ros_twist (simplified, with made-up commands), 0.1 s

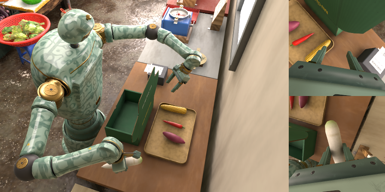R 459 -359 174, 12 24 -96, 47 -87 -16, 36. L 549 177 144, -45 -32 -83, -59 81 1, 66. Base. Camera 656 -735 1113, -18 62 -76, 96 29 1

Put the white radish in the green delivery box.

right_twist: {linear: {x: 0.000, y: 0.000, z: 0.000}, angular: {x: 0.00, y: 0.00, z: 0.00}}
right_gripper: {position: 0.031}
left_twist: {linear: {x: 0.000, y: 0.000, z: 0.000}, angular: {x: 0.00, y: 0.00, z: 0.00}}
left_gripper: {position: 0.066}
cmd_vel: {linear: {x: 0.025, y: 0.136}, angular: {z: -0.52}}
